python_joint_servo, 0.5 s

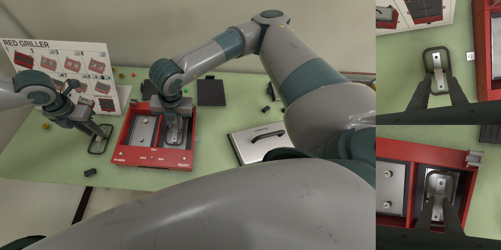R joints 83 25 -94 134 -100 90 -48, 396 -61 73, 0 0 -100, -39 -92 0, 21. L joints 94 52 -110 125 82 -74 51, 485 257 53, 0 -1 -100, -39 -92 1, 35. Torso joints 740. Base. Camera 118 -20 587, 46 -16 -87, -32 -95 0
right.servo_j([1.441, 0.432, -1.637, 2.330, -1.746, 1.570, -0.837])
right.gripper.move(0.021)
left.servo_j([1.649, 0.912, -1.924, 2.187, 1.435, -1.297, 0.884])
left.gripper.move(0.035)
torso.move(0.740)
base.move(0.000, 0.000, 0.000)

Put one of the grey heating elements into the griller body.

right.servo_j([1.430, 0.442, -1.636, 2.319, -1.738, 1.559, -0.858])
right.gripper.move(0.012)
base.move(0.000, 0.000, 0.001)
